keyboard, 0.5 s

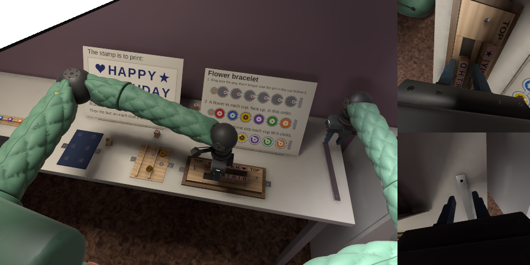R 561 858 668, 0 100 0, 99 0 -12, 36. L 93 864 517, -1 100 0, 17 0 99, 36. Camera 1724, 2 78 63, 100 -3 0

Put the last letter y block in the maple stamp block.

L> a55 r98 w44
